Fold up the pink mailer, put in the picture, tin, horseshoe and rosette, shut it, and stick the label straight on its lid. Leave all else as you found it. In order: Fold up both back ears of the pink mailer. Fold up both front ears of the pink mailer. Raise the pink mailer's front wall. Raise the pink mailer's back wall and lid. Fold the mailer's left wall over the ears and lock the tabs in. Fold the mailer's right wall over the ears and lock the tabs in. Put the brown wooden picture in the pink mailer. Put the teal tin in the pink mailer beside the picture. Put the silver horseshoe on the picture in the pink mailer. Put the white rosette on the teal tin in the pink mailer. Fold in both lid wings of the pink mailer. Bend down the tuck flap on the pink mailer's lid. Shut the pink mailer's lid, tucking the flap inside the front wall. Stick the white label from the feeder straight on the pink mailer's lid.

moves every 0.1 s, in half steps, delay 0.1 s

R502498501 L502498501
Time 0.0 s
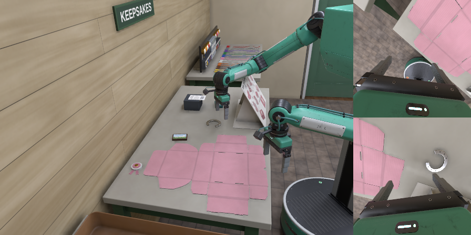C528 R550688604501600500472501596110e618638669 L582672464501600500472500596110e669627431

E493491
E479471
E466453
E464450
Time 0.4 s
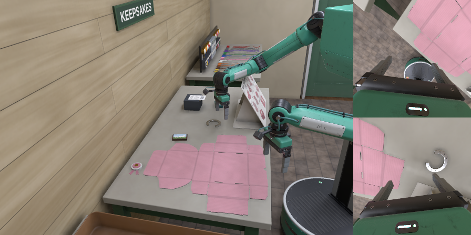C528 R550688604501600500472501596110e618638669 L582672464501600500472500596110e669627431

hold
hold
hold
hold
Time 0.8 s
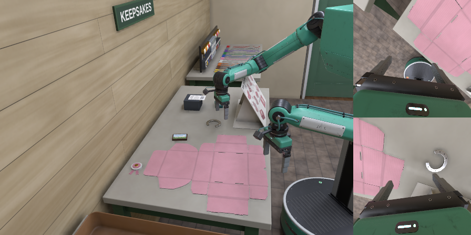C528 R550688604501600500472501596110e618638669 L582672464501600500472500596110e669627431

hold
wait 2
R495470490500500500460 L499492516500496500460
R484440477500500500460 L496486534500494500460
R466424459499494502460 L492482548499490502460
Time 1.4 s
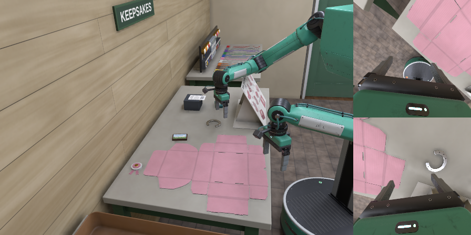C528 R549684603501600500472501596092e617637668 L582671467501600501470500595094e668627432

R449422446500486500460 L492480556499488502460
R435426437502480501460 L489476566500488500460
R435438437501478502460 L489476568500486500460
R445452447499482502478 L492478564500486500476
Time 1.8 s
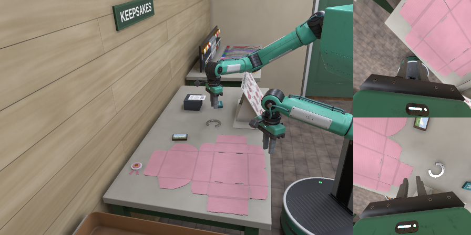C528 R537668590500600500461500592013e605631656 L579666480500600500462500592015e662628437

R459464461499486502500 L494478557500488500500e466488524
R481478480 L495482546500492500500e470476510
L496486534499494502500e476482510
R502498499 L501492519
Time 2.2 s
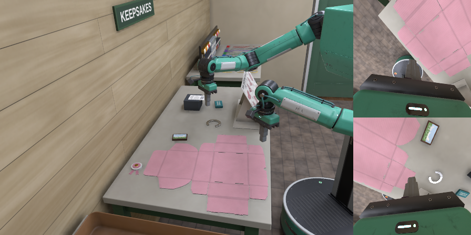C528 R529662583500600500454500589000e598625645 L577663491500600500454500589000e655626442

hold
hold
hold
hold
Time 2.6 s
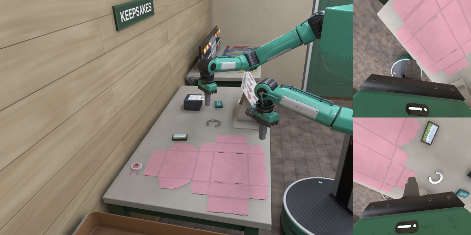C528 R529662583500600500454500589000e598625645 L577662493500600500454500589000e654626443

hold
R504496501 L504496501
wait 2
R504498499
hold
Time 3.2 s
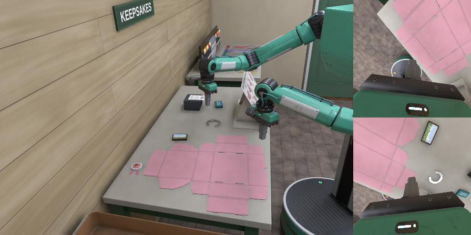C528 R530662583500600500454500589000e598625645 L578662493500600500454500589000e654626443

hold
B501504497
B503511492
B505519486
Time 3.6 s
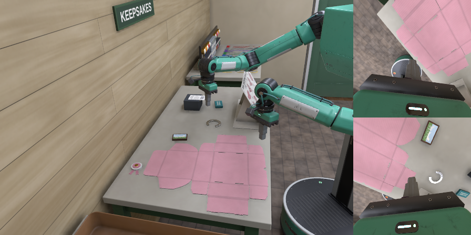C528 R530662583500600500454500589000e598625645 L577662493500600500454500589000e654626442

B507526481
B509533476
B511539471
B512545466
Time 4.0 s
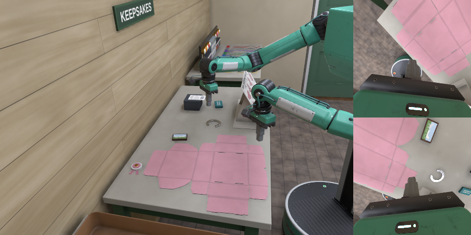C528 R531662582500600500459500591000e603625640 L573662489500600500459500591000e647626435

B514550462
B516556458
B517560455
B518563453
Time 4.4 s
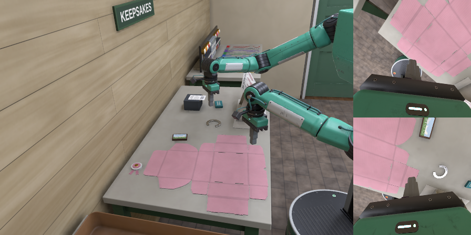C528 R533662582500600500468500595000e612625630 L566661485500600500468500595000e632626421

B519565451
B520567450
B520566450
R502498500 B520566450
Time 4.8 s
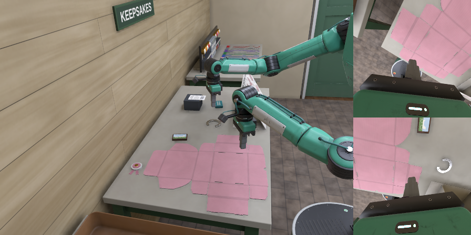C528 R536662579500600500483500598000e621625615 L554662478500600500483500598000e610626406

B519566450
B518564452
B518562454
B517557457
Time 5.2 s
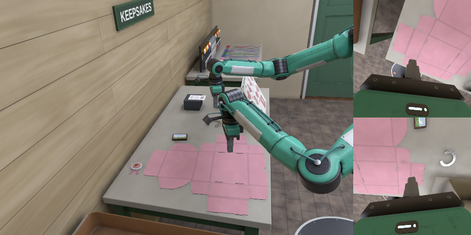C528 R539662575500600500500500600000e628625599 L540662473500600500500500600000e585626394

B515553460
B513547464
B512542469
B510536473
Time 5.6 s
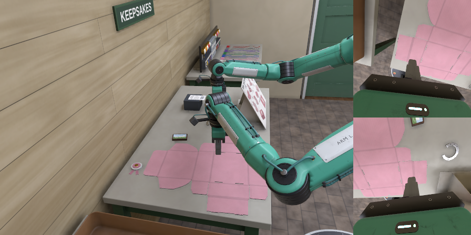C528 R541662572500600500512500599000e632625585 L528662471500600500512500599000e564626387

B508529478
B506522483
B503514489
B501507495
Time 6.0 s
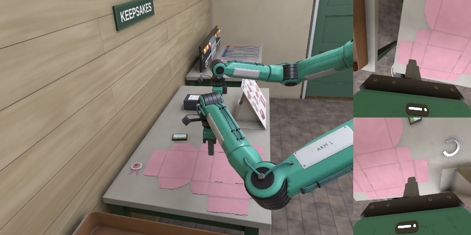C528 R541662571500600500519500598000e634625577 L522662470500600500519500598000e551626384

hold
hold
hold
hold
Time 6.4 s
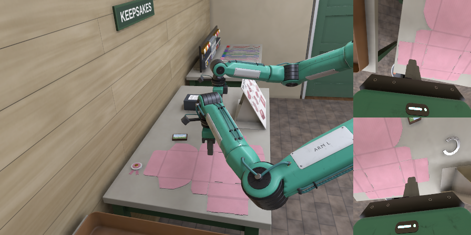C528 R542662571500600500520500598000e634625576 L522662471500600500520500598000e550626384

hold
hold
hold
hold
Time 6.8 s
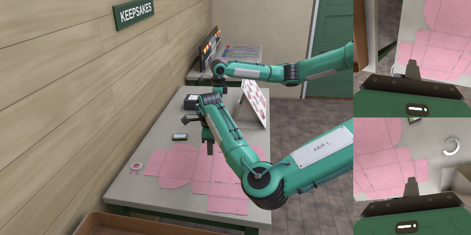C528 R542662571500600500520500598000e634625576 L522662471500600500520500598000e550626384

R502500499 L502500499
R502508499e494508496 L502508499e500510504
R501522497e494524496 L502524499e500524504
R501536497e494536496 L501538497e500538504
R502546499e496542495 L501546497e502544504
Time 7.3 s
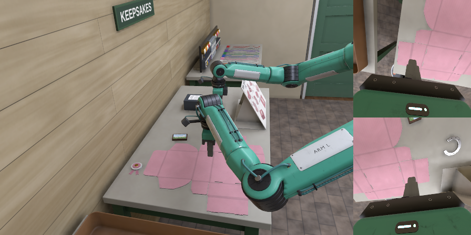C528 R542663571500600500520500598000e634627576 L522663471500600500520500598000e550628384

R502546499e497542497 L502546499e502542504
R504542498e497540497 L502542499e500540504
R504538498e495538498 L502536499e500538504
R502536499e494538496 L504534498e499538503
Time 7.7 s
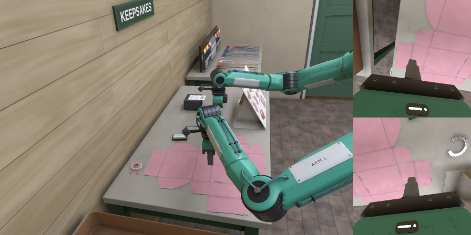C528 R542675571500600500520500598000e634637576 L522675471500600500520500598000e550638384

R502536499e494540496 L502536499e499540503
R501536497e495538498 L501538497e500540504
R501536497e495538498 L502538499e500540504
R502534499e495538498 L502534499e498538505
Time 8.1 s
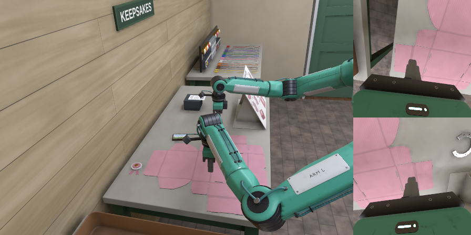C528 R542684571500600500520500598000e634646576 L522684471500600500520500598000e550647384

R502526499e493536499 L502526499e497536503
R502514499e493522499 L501514497e497522503
L501502497
hold
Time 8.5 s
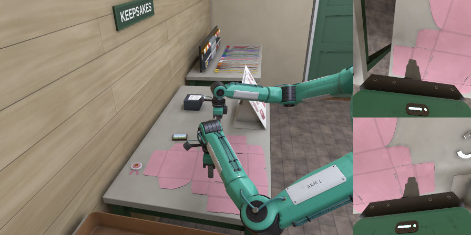C528 R542690571500600500520500598000e634653576 L522690471500600500520500598000e550654384

hold
hold
R500502500 L498502501
R486512508 L485514500
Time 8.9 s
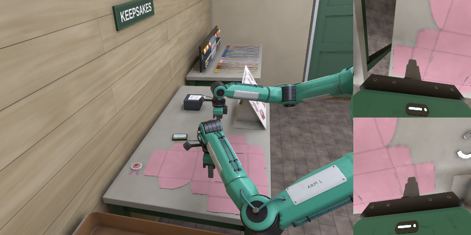C528 R542690571500600500520500598000e634653576 L522690471500600500520500598000e550654384

R470526517 L468528501
R460540524 L455542502
R456546525502500499500 L451548501
R466544521 L461546499500498500500
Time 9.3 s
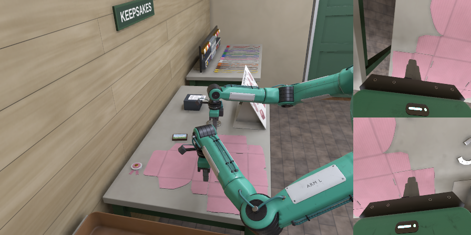C528 R536696574500600500520501598000e629652573 L515696471500600500520500598000e550654386

R478536514 L475536498
R492520508 L490520496500500500500
L499504498
R502498499
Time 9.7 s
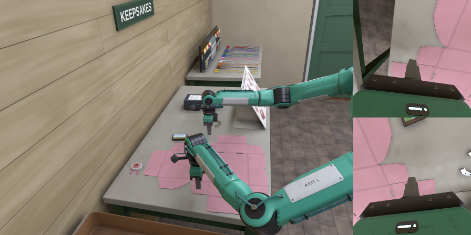C528 R530704578501600500520500598000e623651569 L508704471501600500519500598000e551655388

hold
R501500497 L502502499
R502516499 L503518501
R500534500 L505534502
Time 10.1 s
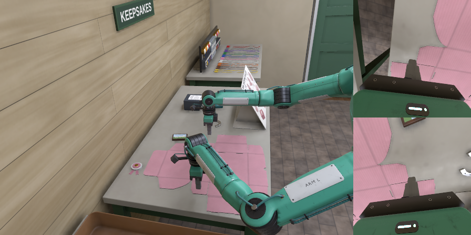C528 R530704578500600500520500598000e623651569 L509705471500600500519500598000e551656388

R501542502 L505544502
R501542502 L503544501
R501536502 L504538500
R503528501 L504530500
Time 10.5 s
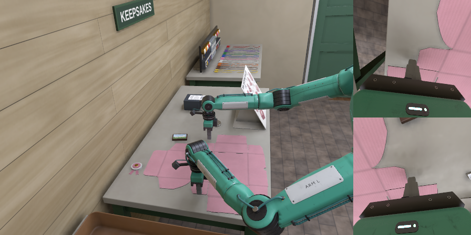C528 R530713578500600500520500598000e623653566 L509714471501600500519500598000e553659389

R502514499 L503516501
hold
R502498499 L502498499
hold
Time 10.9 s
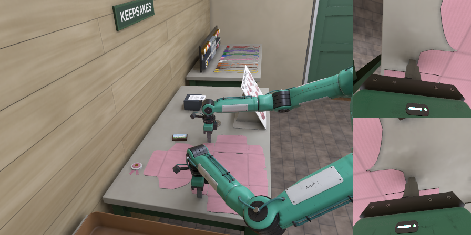C528 R530717579500600500520500598000e622654565 L510718472500600500519500598000e554660390

hold
R502504499 L502502499
R502508499 L502506499
L502506499
hold
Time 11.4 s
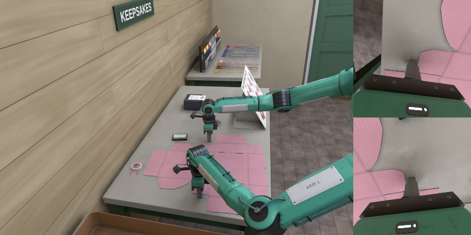C528 R530717579500600500520500598000e622654565 L510718472500600500519500598000e554661390

hold
R496506486 L501506513
R494504476 L501504523
R494504476 L501504523
hold
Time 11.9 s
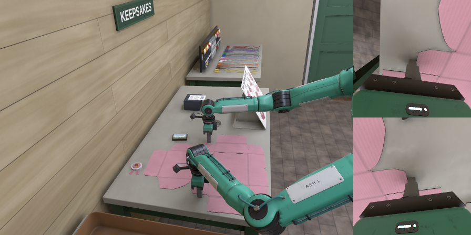C528 R529717577500600501520499598000e621654564 L510718473500600499519501598000e554660392

hold
R497500488 L502500510
R496496486 L503496512
R496484484 L503484512
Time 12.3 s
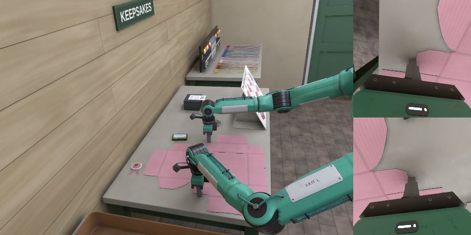C528 R529717576501600501520499598000e621654563 L510718474500600498519502598000e554660393

R497472482500498500500 L504472516503502501500
R498460475504498500500 L509458520496502502500e488478523
R497456468510500498500 L511454526491500504500e484472539
R494458466514500498500 L511456532486500504500
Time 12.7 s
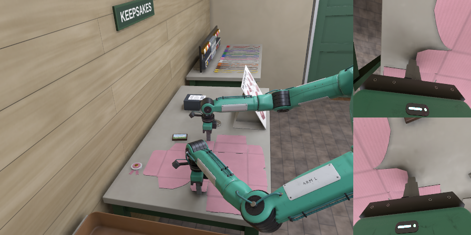C528 R529712576501600505520495598000e621654565 L509713475500600495519505598000e552658394

R491462458514498498500 L512460538486502504500
R492470456510498498500 L512468543490502502500
R492482462504498498500 L511478537496502500500
R498502490490498502500 L506498508510502498500
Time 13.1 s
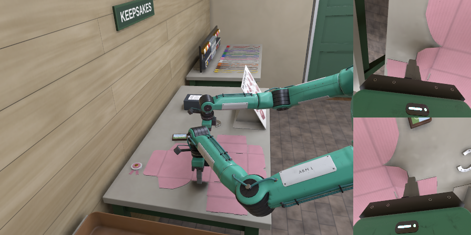C528 R528702570503598518520482596000e619651564 L510704480497598482519518597000e550652404

R503518518476500504500 L500516478524500496500
R510538539466500506500 L495538457534500492500
R512548545463500509500 L493550449538502492500
R512554538466500508500 L495556458534500494500
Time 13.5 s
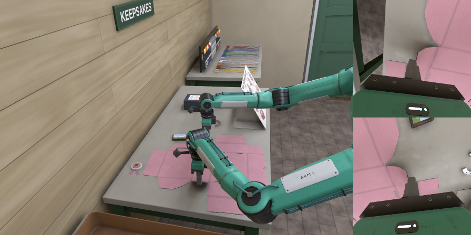C528 R528705574502600504519496598000e621652565 L510706477500600496519504598000e551656395

R508554518468500507500 L500554478533500495500
R500532489460500508500 L504530509540500492500
R496502469452502510500 L506502530548500490500
R496476460455502511500 L508480538548500490500e520522481
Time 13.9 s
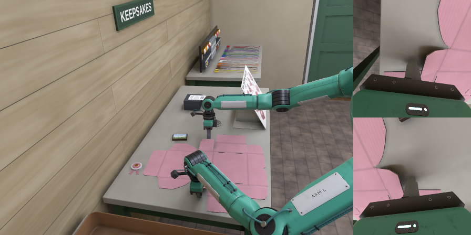C528 R529716578496597475519525595000e621653564 L509717473505597524519476595000e557664381

R496466456463500509500 L510468539538500492500
R493460453484500504500 L512458545
R492458445504500498500e504506500 L514456553496500502500
R490460435520500496500 L515458565480500504500
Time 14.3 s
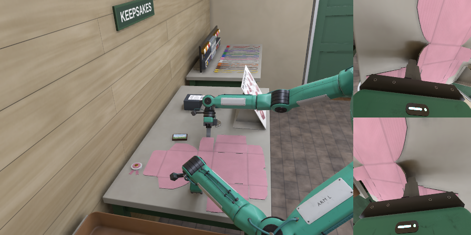C528 R527710569490587452517549585000e620654563 L511711481510587549517450585000e560668379

R488470425526500495500 L517470575474500505500
R486492415518500497500 L517492582480500504500
R486516415508500499500 L517514580490500502500
R489534433 L514532564496500502500
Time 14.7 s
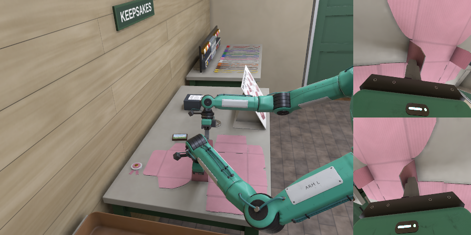C528 R524704553493594465518535592000e621657561 L514705498507593535518464592000e555662397

R491540447 L514542548
R496540469500500500500 L510542528
R499534483 L504534516
R501520491 L502520506
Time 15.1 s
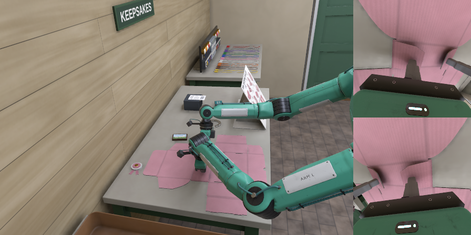C528 R522713541493594466519534592000e619661555 L516714509507594533518466592000e557663409

R504504494 L503502501
R506478493501498497500 L507476501498500501500
R514446492506498498500 L514444498494500501500e484478498
R537416495510500498500 L535418485490500502500
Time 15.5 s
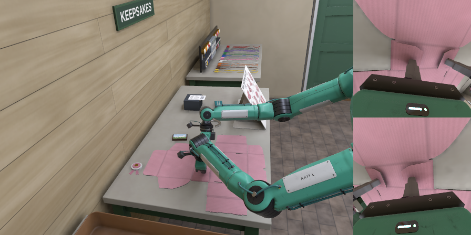C528 R522713541494594468519533593000e619661554 L517714510507594532518467593000e558663410

R565412500514500496500 L559412470486500504500
R593440515516500497500e560510555 L580440448482500503500
R612476533518500497500e580516561 L588474426482500503500
R615500551516500496500e589516560 L585500408484500503500
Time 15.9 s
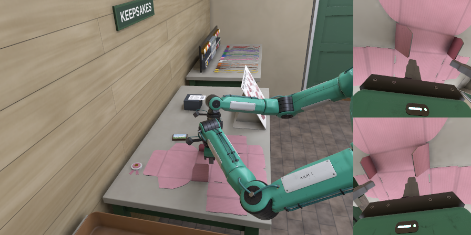C528 R535697542495597478519523596000e628662564 L528698504504597522519477596000e554660404

R614510563513500495500 L580512396486500502500
R611514566513500495500 L576516392485500500500
R611516568513500495500 L578518391485500500500e515514418
R611516568514500496500 L576518394486500502500
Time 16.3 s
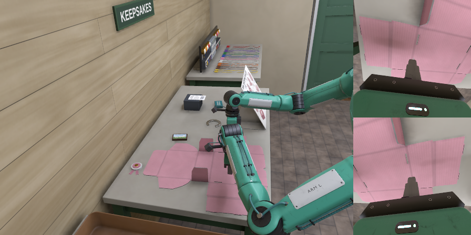C528 R559698554497599490519511597000e650665577 L546699483502599512519488597000e557665386

R608518565512500497500 L574518397486500502500
R597532548509500496500 L571534416487500501500
R576546526507500497500 L559550440491500499500
R548552510 L540554466
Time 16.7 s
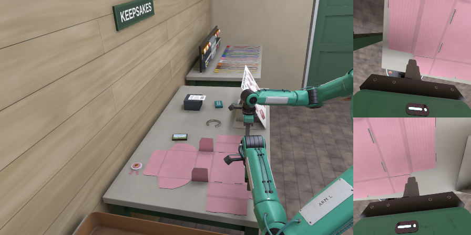C528 R582703568499600499520502598000e673663586 L562704462500600502519498598000e562668370

R524550501 L522550486
R510544498 L511546495
R506536498 L504538498
R503522497 L502522499
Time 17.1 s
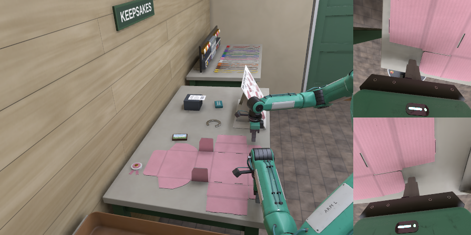C528 R589715569500600500520500598000e680664586 L568716458500600500519500598000e567672365

hold
hold
R495506478 L504504520
R492506462 L506506539
